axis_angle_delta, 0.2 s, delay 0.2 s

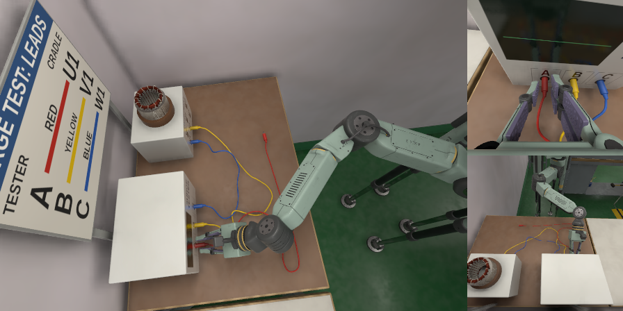R 1000 -131 907, 73 -25 -63, -25 -96 9, 22. Base. Camera 909 -29 1660, -11 -41 -91, -93 37 -5

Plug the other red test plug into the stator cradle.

position: -4.5 -1.2 2.5; rotation: -0.24 0.11 -0.96 2.1; gripper: 2.8
base: 0.0 0.0 0.0
